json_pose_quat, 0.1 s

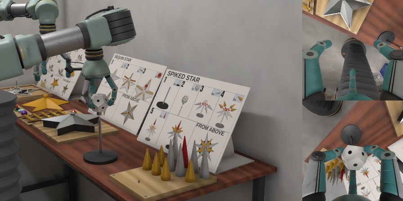R 513 -89 189, 8 1 -100, 99 15 8, 58, tips 0 -32 146, 34 20 146, -33 20 146. L 488 160 252, 0 0 -100, 71 -70 0, 113, tips 0 65 146, 56 -32 147, -56 -32 147. Base. Camera -465 -1342 595, 68 69 -25, 72 -70 0
{"right": {"position": [0.513, -0.089, 0.189], "rotation": [0.026, 0.650, 0.759, 0.029], "gripper": 0.058, "thumb": [0.000, -0.032, 0.146], "index": [0.034, 0.020, 0.146], "middle": [-0.033, 0.020, 0.146]}, "left": {"position": [0.488, 0.160, 0.252], "rotation": [0.000, -0.922, -0.387, -0.002], "gripper": 0.113, "thumb": [0.000, 0.065, 0.146], "index": [0.056, -0.032, 0.147], "middle": [-0.056, -0.032, 0.147]}, "base": [0.000, 0.000, 0.000]}

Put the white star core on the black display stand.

{"right": {"position": [0.512, -0.089, 0.180], "rotation": [0.031, 0.650, 0.759, 0.037], "gripper": 0.043, "thumb": [0.000, -0.026, 0.145], "index": [0.017, 0.015, 0.142], "middle": [-0.016, 0.015, 0.141]}, "left": {"position": [0.488, 0.159, 0.252], "rotation": [0.001, -0.922, -0.387, -0.002], "gripper": 0.114, "thumb": [0.000, 0.065, 0.147]}}
